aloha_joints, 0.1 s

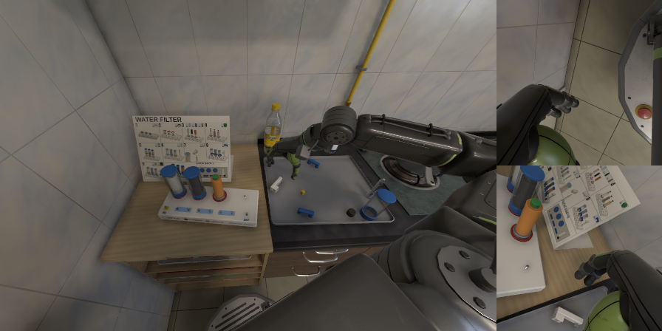R joints 90 87 -86 132 78 -61 28, 387 -292 1049, -1 0 -100, 93 35 -1, 75, tips 15 2 124, 24 92 126, 6 92 126, -10 40 66, -22 39 60. L joints 24 29 -123 61 58 -37 104, 28 256 487, -76 -24 -61, -39 -59 71, 96, tips 15 12 123, 21 -106 124, 4 -106 125, -13 -107 122, -28 -104 102. Torso joints 467. Base. Head -25 45. Camera 94 -36 1438, 64 -30 -71, -42 -91 0
[0.426, 0.502, -2.145, 1.058, 1.006, -0.638, 1.818, 1.00, 0.015, 0.012, 0.123, 0.021, -0.106, 0.124, 0.004, -0.106, 0.125, -0.013, -0.107, 0.122, -0.028, -0.104, 0.102, 1.579, 1.521, -1.493, 2.303, 1.354, -1.057, 0.488, 0.78, 0.015, 0.002, 0.124, 0.024, 0.092, 0.126, 0.006, 0.092, 0.126, -0.010, 0.040, 0.066, -0.022, 0.039, 0.060, 0.467, 0.000, 0.000, 0.000, -0.436, 0.785]

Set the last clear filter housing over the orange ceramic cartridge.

[0.427, 0.501, -2.145, 1.058, 1.005, -0.638, 1.818, 1.00, 0.015, 0.012, 0.123, 0.021, -0.106, 0.124, 0.004, -0.106, 0.125, -0.013, -0.107, 0.122, -0.028, -0.104, 0.102, 1.563, 1.663, -1.482, 2.240, 1.595, -1.001, 0.059, 0.78, 0.015, 0.002, 0.124, 0.024, 0.092, 0.125, 0.006, 0.092, 0.126, -0.010, 0.040, 0.066, -0.021, 0.039, 0.060, 0.467, 0.000, 0.000, 0.000, -0.434, 0.785]
